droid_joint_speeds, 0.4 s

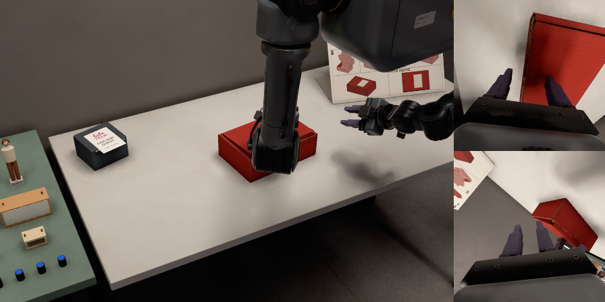R joints -16 41 -73 106 63 -10 -25, 273 -169 144, 89 12 -43, -41 60 -68, 30. L joints -5 7 -39 97 -2 -86 -48, 329 34 99, 7 -1 -100, 100 1 7, 68. Torso joints 618. Base. Camera -743 860 1045, 69 -42 -59, -53 -85 -1

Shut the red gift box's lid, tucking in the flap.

[0.04, 0.17, -0.09, 0.27, 0.03, -0.37, -0.72, 0.68, -0.02, -0.14, 0.16, -0.12, -0.06, -0.06, -0.10, 0.24, -0.002, 0.000, 0.000, 0.000]
